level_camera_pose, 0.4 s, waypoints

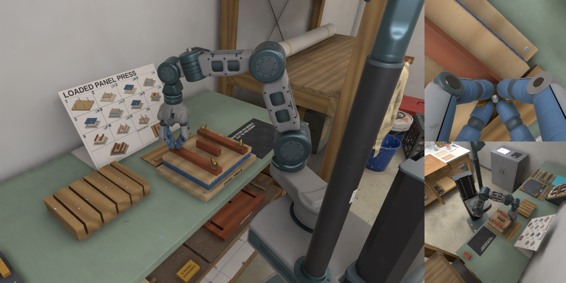R -117 561 866, 0 100 0, -73 0 69, 11, tips 0 -15 156, 16 0 157, 0 15 157, -15 0 157. Base. Camera 666, 1 54 84, 100 -2 0
R471640466500600500427500569011t500500500i500500500m500500500r500500500 B500500500

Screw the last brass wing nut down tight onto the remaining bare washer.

R470640466500600500435500576000t500522486i467500477m500467476r532500477
